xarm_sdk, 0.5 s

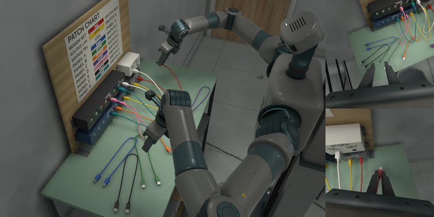R 669 -318 143, 40 -13 -91, -31 -95 0, 14. L 473 336 259, 35 -10 -93, -26 -96 1, 36. Base. Camera 211 977 1054, 24 -70 -67, -94 -34 2
right.set_servo_cartesian([668.9, -317.8, 142.8, -179.9, -25.1, -17.8])
right.set_gripper_position(92)
left.set_servo_cartesian([472.6, 336.3, 258.6, 179.7, -21.6, -15.1])
left.set_gripper_position(239)
base.move(0.0, 0.0, 0.0)

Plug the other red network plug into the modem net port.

right.set_servo_cartesian([695.7, -241.1, 182.9, -179.7, -24.7, -0.5])
right.set_gripper_position(0)
left.set_servo_cartesian([472.6, 336.7, 258.5, 179.7, -21.6, -15.1])
base.move(0.2, 0.0, 0.0)
